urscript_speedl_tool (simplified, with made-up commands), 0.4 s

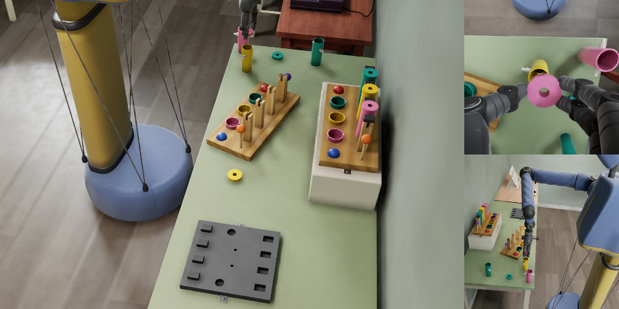R 67 1164 1874, 0 100 0, 23 0 97, 38, tips 0 -30 176, 15 31 178, -15 30 178. Base. Camera 1353, 0 70 71, 100 -1 0

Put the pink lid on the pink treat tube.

speedl(in_tool([0.045, 0.224, 0.025, 0.00, 0.00, 0.00]), a=5)
rq_move(215)
set_thumb([0.000, 0.000, 0.000])
set_index([0.000, 0.000, 0.000])
set_middle([0.000, 0.000, 0.000])
set_base([0.000, 0.000, 0.000])
